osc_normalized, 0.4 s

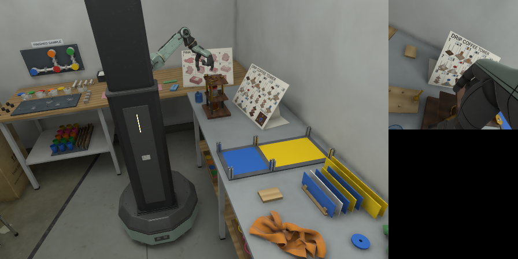R 271 -459 277, -1 1 -100, -34 -94 0, 46, tips 19 11 149, 19 101 150, 8 52 90, -13 49 80. Base. Camera -1389 -131 885, 83 -11 -54, -18 -98 -7

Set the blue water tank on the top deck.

[0.252, 0.138, -0.537, -0.009, 0.002, 0.040, 0.20, 0.000, 0.000, 0.000, 0.000, 0.000, 0.000, 0.000, 0.000, 0.000, 0.000, 0.000, 0.000, 0.000, 0.000, 0.000]
